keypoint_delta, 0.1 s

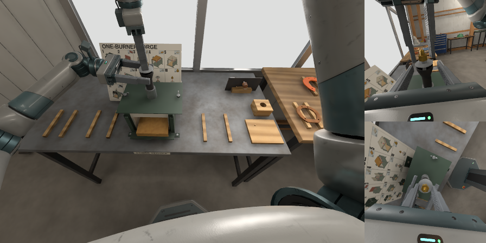R -137 286 477, 0 100 0, 23 0 -97, 42. L -129 332 477, 99 14 -2, -2 0 -100, 79. Base. Camera 1348, 0 80 60, 100 0 0

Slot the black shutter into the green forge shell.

R501486500500500500499500500 L482498501500500500500500500 B500500500
